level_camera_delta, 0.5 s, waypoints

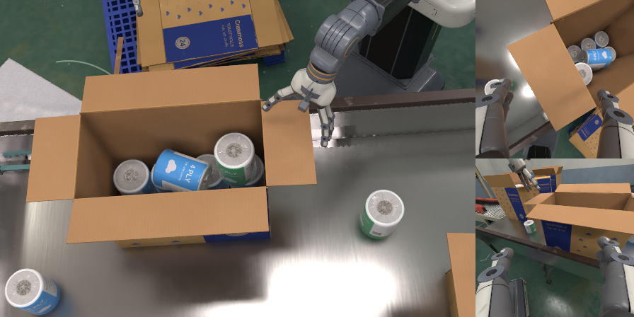R -263 1113 932, 42 40 -81, -89 4 -45, 126, tips 0 -75 146, 12 74 147, -12 74 147. L 51 1113 569, -30 92 -24, -86 -15 49, 126, tips 0 76 145, 12 -74 147, -12 -74 146. Camera 1580, -7 91 40, 100 7 0

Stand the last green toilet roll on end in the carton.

R500500500500500500500 L639552478494497504500t500500500i500500500m500500500
